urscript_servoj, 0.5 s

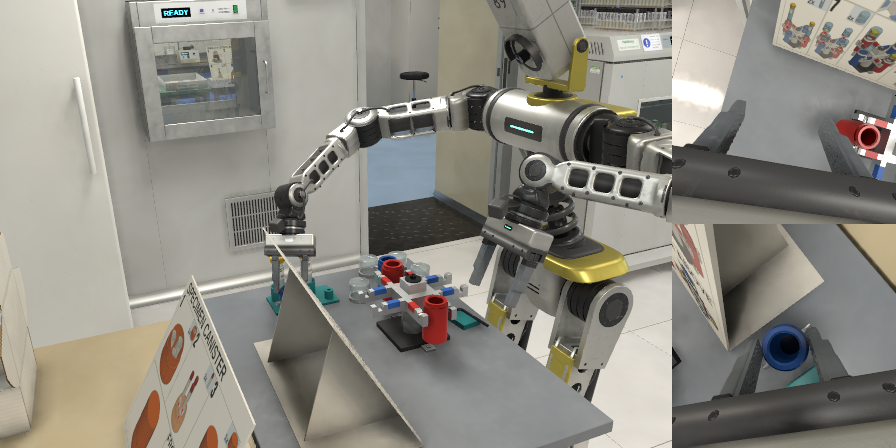R joints 82 33 -107 63 -65 44 -45, 591 -159 90, 22 43 -88, 89 -45 0, 50. L joints 83 77 -84 142 -114 81 69, 364 263 232, 42 2 -91, 6 -100 0, 80. Torso joints 473. Base. Camera 959 1025 722, -35 -86 -36, -92 39 -3
servoj([1.4241, 0.5726, -1.8726, 1.1024, -1.1302, 0.7761, -0.7865]) # right
rq_move(140) # right
servoj([1.4527, 1.3517, -1.4679, 2.4730, -1.9945, 1.4205, 1.2062]) # left
rq_move(69) # left
set_torso([0.473])
set_base([0.000, 0.000, 0.0000])

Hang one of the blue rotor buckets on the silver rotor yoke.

servoj([1.4810, 0.6076, -1.9022, 1.1902, -1.1701, 0.7594, -0.6795]) # right
rq_move(163) # right
servoj([1.4528, 1.3530, -1.4678, 2.4750, -1.9949, 1.4205, 1.2069]) # left
set_base([0.000, 0.000, 0.0004])
